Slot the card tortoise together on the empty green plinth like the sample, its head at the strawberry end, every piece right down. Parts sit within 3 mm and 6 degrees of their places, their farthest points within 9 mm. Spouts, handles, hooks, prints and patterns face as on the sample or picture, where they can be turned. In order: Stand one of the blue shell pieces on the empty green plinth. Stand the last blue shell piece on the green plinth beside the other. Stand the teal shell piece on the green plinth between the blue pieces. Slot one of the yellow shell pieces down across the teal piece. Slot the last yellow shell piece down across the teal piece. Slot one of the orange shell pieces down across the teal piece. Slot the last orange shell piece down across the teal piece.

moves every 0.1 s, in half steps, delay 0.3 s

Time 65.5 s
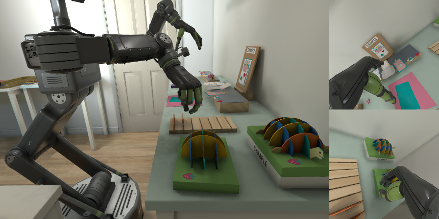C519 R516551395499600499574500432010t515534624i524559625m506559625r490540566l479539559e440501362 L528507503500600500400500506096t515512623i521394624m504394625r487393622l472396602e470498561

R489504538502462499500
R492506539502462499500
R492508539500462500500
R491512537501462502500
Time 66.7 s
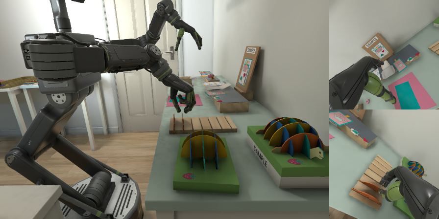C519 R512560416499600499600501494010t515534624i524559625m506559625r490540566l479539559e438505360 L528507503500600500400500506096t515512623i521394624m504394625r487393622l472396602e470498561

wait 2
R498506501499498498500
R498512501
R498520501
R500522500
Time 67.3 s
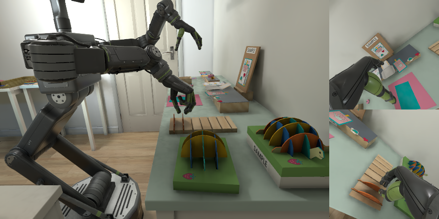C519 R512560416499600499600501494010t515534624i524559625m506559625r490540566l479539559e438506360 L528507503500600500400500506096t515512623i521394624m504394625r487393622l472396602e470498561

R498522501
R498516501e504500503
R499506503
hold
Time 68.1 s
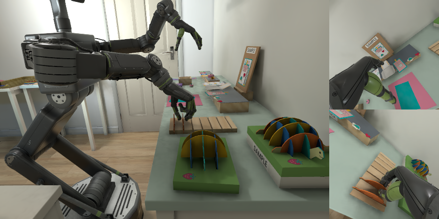C519 R513567416499600499600501495010t515534624i524559625m506559625r490540566l479539559e438507360 L528507503500600500400500506096t515512623i521394624m504394625r487393622l472396602e470498561

Rt500505500i500495500
Rt500505500i500494500m500495500
Rt500505500m500495500
Rt501503499i499498499m500499499
R498492501t501510496i499497498m500498498r500500498l500500498
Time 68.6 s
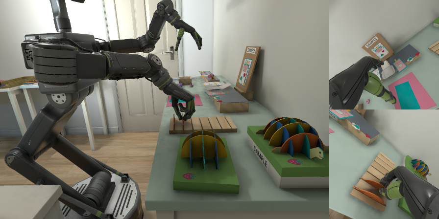C519 R513567416499600499600501495000t515539625i524554626m506554625r490540566l479539559e438507360 L528507503500600500400500506096t515512623i521394624m504394625r487393622l472396602e470498561

R498484501t502516493i498495496m499495496r500500497
R498470501502502499500i498493497l501500497
R497454499500504500500i498491497m499492497r500500497
R499442494500510500500r500500497l501500498
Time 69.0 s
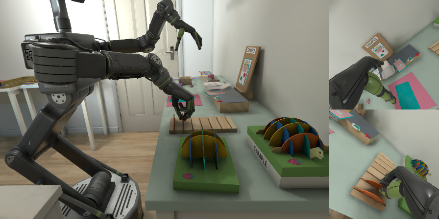C519 R513565416499600499600501495000t515541624i524554625m507554625r490540565l479539558e438507360 L528507503500600500400500506096t515512623i521394624m504394625r487393622l472396602e470498561

R500436487499522498500l500500498
R500438480499530498500t502515495i498492497r500500497l500500498
R499446474499534498500
R501456469499534498500i498493497m500494496r499500497l500501498
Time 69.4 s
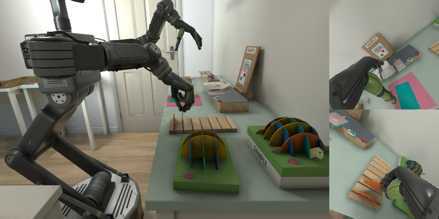C519 R513554414500600499599500486000t515541624i524553625m506553625r491540561l479539555e438502360 L528507503500600500400500506096t515512623i521394624m504394625r487393622l472396602e470498561

R500466462499534498500
R500472458500536500500
R500478453500536500500r500501498l500501498
R499484452497534499500
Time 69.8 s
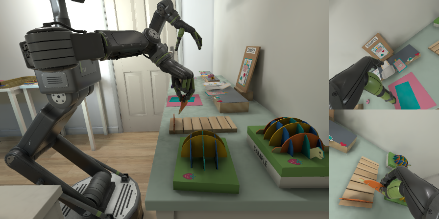C519 R513545407501600499592499462000t515541624i523553625m507553625r490540558l479540553e438499360 L528507503500600500400500506096t515512623i521394624m504394625r487393622l472396602e470498561

R501490451497534499500
R501494451497534499500m499493497r500502499l500501499
R500496449497536499500
R500496449497536499500
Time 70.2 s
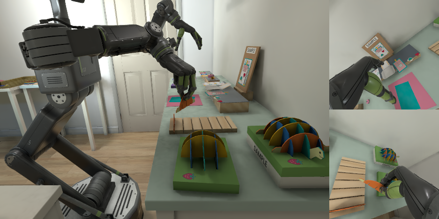C519 R514542397501600498579498439000t515541624i523553625m507553625r490541557l478541551e438498360 L528507503500600500400500506096t515512623i521394624m504394625r487393622l472396602e470498561

R501496451499534498500
R501498451499534498500
R500498449497534499500
R501498451497534499500
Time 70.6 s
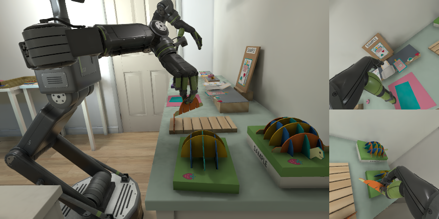C519 R514541386501600497560497420000t515541624i523553625m507553625r490543556l478542551e438498360 L528507503500600500400500506096t515512623i521394624m504394625r487393622l472396602e470498561

R501498451498536501500
R501498451498536501500
R501498451497534499500
R500498449497534499500
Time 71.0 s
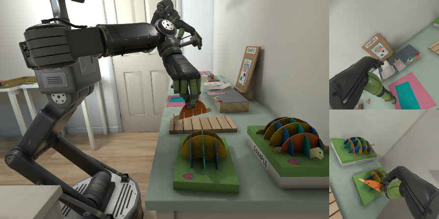C519 R515542374501600496537496407000t515541624i523553625m507553625r490543556l478542551e439498361 L528507503500600500400500506096t515512623i521394624m504394625r487393622l472396602e470498561

R500498449497534499500
R501500451497534499500
R502502448498536501500
R501508446498532501500
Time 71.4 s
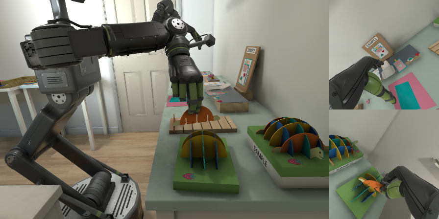C519 R515542363500600494512495401000t515541624i523553625m507553625r490543556l478542551e441498362 L528507503500600500400500506096t515512623i521394624m504394625r487393622l472396602e470498561

R501512446497524499500
R498516454497516499500
R499516474
R498510490500502500500
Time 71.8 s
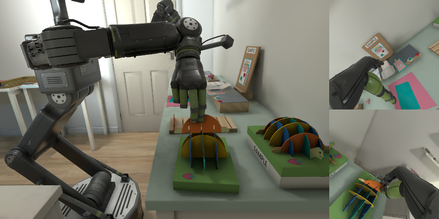C519 R516544351498600494489493401000t515541624i523553625m507553625r490543556l478542551e444499365 L528507503500600500400500506096t515512623i521394624m504394625r487393622l472396602e470498561

R499502498
R499498503
hold
hold
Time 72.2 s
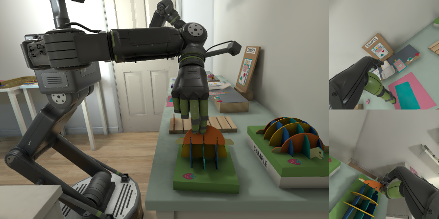C519 R516547347497600494486493401000t515541624i523553625m507553625r490543556l478542551e444500365 L528507503500600500400500506096t515512623i521394624m504394625r487393622l472396602e470498561

R497504504496500500500
R496512506493502499500
R496522506494502501500
R495528504494502501500
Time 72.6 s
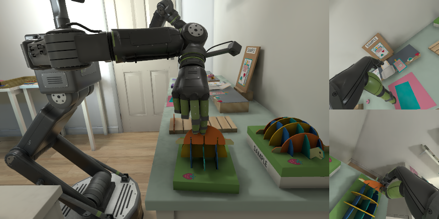C519 R516547347497600492486492401000t515541624i523553625m507553625r490543556l478542551e445500365 L528507503500600500400500506096t515512623i521394624m504394625r487393622l472396602e470498561

R497530504
R497528504t501514495m499492496
R498524501
R498520501
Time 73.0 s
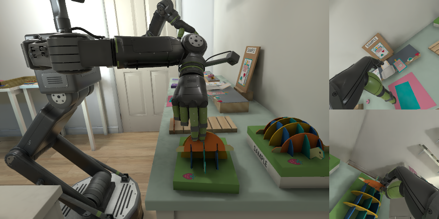C519 R516553348497599488484488402000t515541624i523553625m507553625r490543556l478542551e445503366 L528507503500600500400500506096t515512623i521394624m504394625r487393622l472396602e470498561

hold
hold
hold
Rt501507498i499496499m499496498
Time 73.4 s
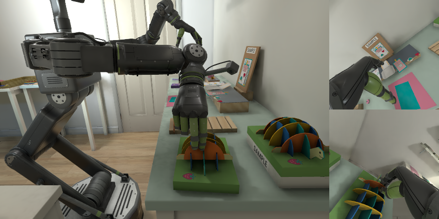C519 R516557348497599488484488402000t515541624i523553625m506553625r490543556l478542551e445505366 L528507503500600500400500506096t515512623i521394624m504394625r487393622l472396602e470498561

R496494502t499500500i500499500m500499500
Rt500498500i500502500m500502500
R498492501t500496500i500505500m500504500
R498484501502500499500t500495499i500508500m500506499r500499502l500499501
R498476501506498499500t500495500i500505500m500505500r500497503l501497503
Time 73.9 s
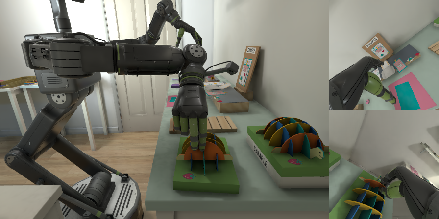C519 R515557348497599488484488402000t515540625i523554626m506554626r490543556l478542551e445505366 L528507503500600500400500506096t515512623i521394624m504394625r487393622l472396602e470498561

R498470501512498497500i500502500m500503500r500498506l500499504
R499468498514500498500r500499504l500499503
R505476496511500499500r500500503l501499506
R512486492506500499500r500500502
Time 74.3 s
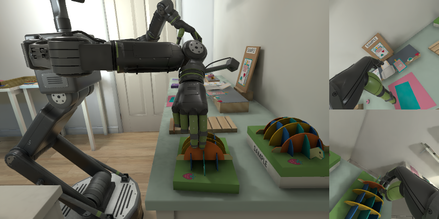C519 R516554348497600492485491401010t514535624i523560626m506560625r490541558l478540553e444503365 L528507503500600500400500506096t515512623i521394624m504394625r487393622l472396602e470498561

R516492492r500500502
R516496492r500500502
R512504492r500500502
R506510495r500500502
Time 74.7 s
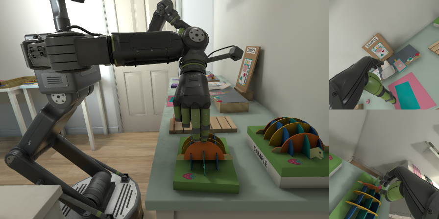C519 R517550346498600499485499401011t515534624i523560626m506560625r490540563l479539559e446501367 L528507503500600500400500506096t515512623i521394624m504394625r487393622l472396602e470498561

R505514496r500500502
R503516496
R500516500
R498514501t501500500
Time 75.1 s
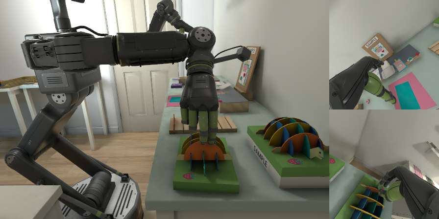C519 R520552344498600499485499401011t515534624i523560626m506560625r490540565l479539559e448502369 L528507503500600500400500506096t515512623i521394624m504394625r487393622l472396602e470498561

R499508503
R498502501t501501500
hold
Rt500502500
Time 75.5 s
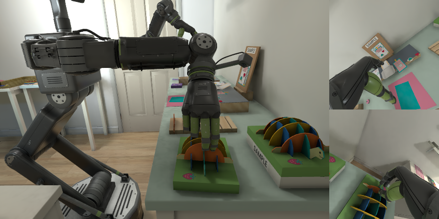C519 R521556344499600499485499401012t515533625i523560626m506560625r490540566l479539559e448504369 L528507503500600500400500506096t515512623i521394624m504394625r487393622l472396602e470498561

hold
R498494501
R498490501t500502499
R498486501
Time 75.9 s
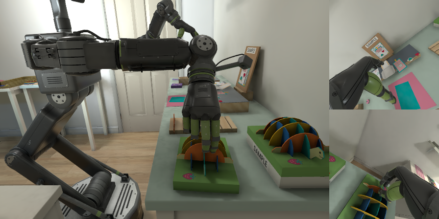C519 R521556344499600499485499401012t515533625i523560626m506560625r490540566l479539559e448504369 L528507503500600500400500506096t515512623i521394624m504394625r487393622l472396602e470498561

R498482501
R499480498t500502499
R503484496t500501500
R504498498t500499500
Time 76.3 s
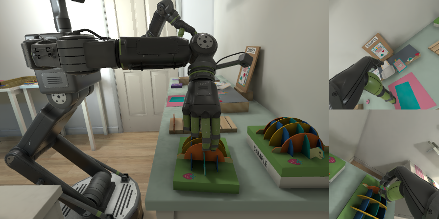C519 R521554344498600499485499401010t515534624i523560626m506560625r490540566l479539559e448503369 L528507503500600500400500506096t515512623i521394624m504394625r487393622l472396602e470498561

R503510501
R500516504
R501516506
R501514506
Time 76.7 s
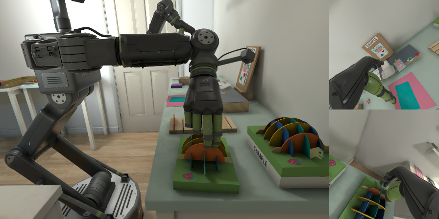C519 R522554343499600499485499401010t515534624i523560626m506560625r490540566l479539559e449503370 L528507503500600500400500506096t515512623i521394624m504394625r487393622l472396602e470498561

R497514504t499500501
R498508501
hold
Rt500501500
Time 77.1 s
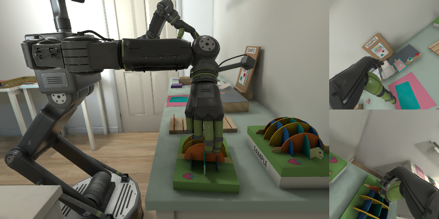C519 R522557344498600499485499401011t515534624i523560626m506560625r490540566l479539559e450504371 L528507503500600500400500506096t515512623i521394624m504394625r487393622l472396602e470498561

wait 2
R496494502
R496490502t501502499
R498484501
R496478502
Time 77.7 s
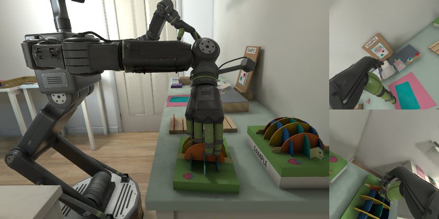C519 R522557344498600499485499401012t515533625i523560626m506560625r490540566l479539559e450504371 L528507503500600500400500506096t515512623i521394624m504394625r487393622l472396602e470498561

R495472503
R490472502
R486482502
R479492503t500499500
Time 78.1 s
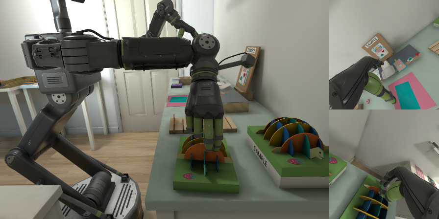C519 R522554344499600499485499401010t515535624i523560626m506560625r490540566l479539559e449503370 L528507503500600500400500506096t515512623i521394624m504394625r487393622l472396602e470498561

R476496505
R476498505
R482504504
R486510502
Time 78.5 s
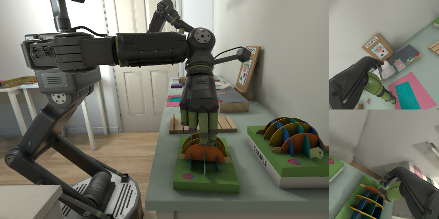C519 R519552344499600499485499401011t515534624i523560626m506560625r490540566l479539559e446502367 L528507503500600500400500506096t515512623i521394624m504394625r487393622l472396602e470498561

R491514504
R495516504
R500516504
R500516504
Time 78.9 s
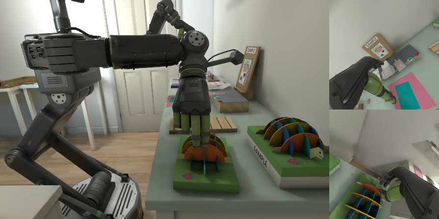C519 R516554344499600499485499401011t515534624i523560626m506560625r490540566l479539559e443503364 L528507503500600500400500506096t515512623i521394624m504394625r487393622l472396602e470498561

R499510503t500500501
hold
hold
hold
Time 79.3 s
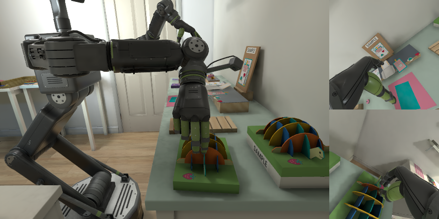C519 R516557345499600499485499401011t515534624i523560626m506560625r490540566l479539559e444504365 L528507503500600500400500506096t515512623i521394624m504394625r487393622l472396602e470498561

R498500501
R498504501
R498506501
R498504501
R496502502
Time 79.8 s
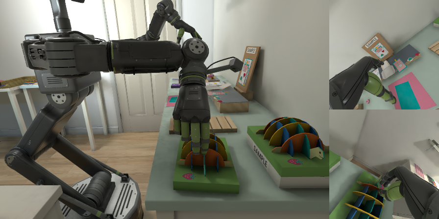C519 R516558345499600499485499401011t515534625i523560626m506560625r490540566l479539559e444504365 L528507503500600500400500506096t515512623i521394624m504394625r487393622l472396602e470498561

Rt500500499
hold
hold
R498490501
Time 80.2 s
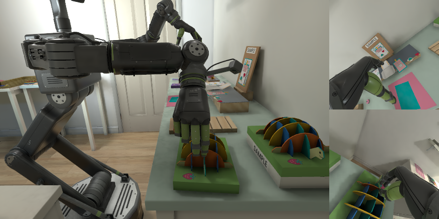C519 R516558345499600499485499401011t515534624i523560626m506560625r490540566l479539559e444505365 L528507503500600500400500506096t515512623i521394624m504394625r487393622l472396602e470498561

R497478504
R495466522500494500500
R493460541500484500500
R490468553500474500500
R490480558500468500500
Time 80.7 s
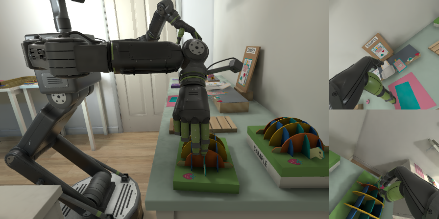C519 R516556345498600499485499401011t515534624i523560626m506560625r490540566l479539559e443503364 L528507503499600500400499506096t515512623i521394624m504394625r487393622l472396602e470498561

R488488559500464500500
R490492558500462500500
R491496555502464499500
R491496555503464501500
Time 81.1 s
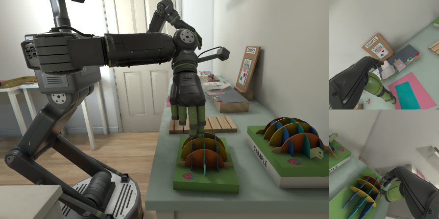C519 R514551357499600498505499400011t515534624i523560626m506560625r490540566l479539559e439501361 L528507503500600500400500506096t515512623i521394624m504394625r487393622l472396602e470498561

R491496555501464502500
R489498556500464500500
R488498554500462500500
R490498553500462500500
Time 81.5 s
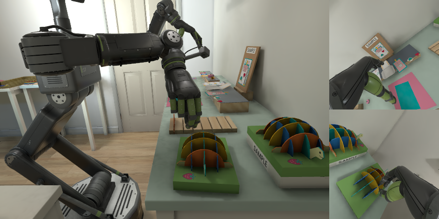C519 R512550368499600499533499406011t515534624i523560626m506560625r490540566l479539559e436501358 L528507503500600500400500506096t515512623i521394624m504394625r487393622l472396602e470498561

R491498555500464500500
R491498555503464501500
R490498553503464501500
R490498553500464500500
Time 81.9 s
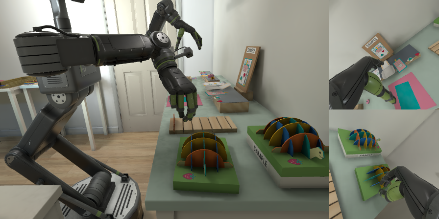C519 R511550380499600498558499418011t515534624i523560626m506560625r490540566l479539559e434501357 L528507503500600500400500506096t515512623i521394624m504394625r487393622l472396602e470498561

R489498556500462500500e501496502
R489498556500462500500e501492502
R491498555502464499500
R491498555502464499500
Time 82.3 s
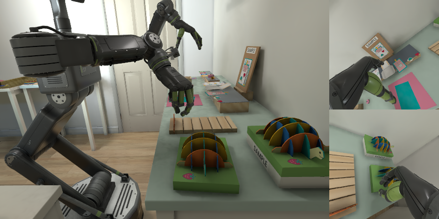C519 R509550391499600499577500437011t515534624i523560626m506560625r490540566l479539559e433501356 L528507503500600500400500506096t515512623i521394624m504394625r487393622l472396602e470498561

R490500553501464502500
R488504554501464502500
R489508556500464500500
R491514555502464499500
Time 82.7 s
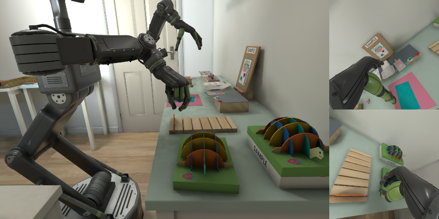C519 R507551403499600499592500460011t515534624i523560626m506560625r490540566l479539559e433501356 L528507503500600500400500506096t515512623i521394624m504394625r487393622l472396602e470498561

R491524551502470499500
R492532544500478500500
R493530528500488500500
R494524512
